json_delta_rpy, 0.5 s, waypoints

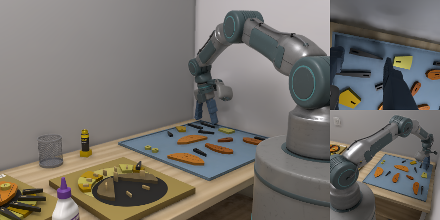R 716 -175 41, -15 -22 -96, -97 -13 18, 88. Base. Camera -566 756 472, 86 -46 -24, -47 -88 0

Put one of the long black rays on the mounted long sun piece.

{"arm": {"position": {"x": 2.7, "y": -0.5, "z": -18.7}, "rotation": {"roll": -0.6, "pitch": 0.0, "yaw": 0.2}}, "base": {"forward": 0.0, "left": -0.1, "turn_left": 0.0}}
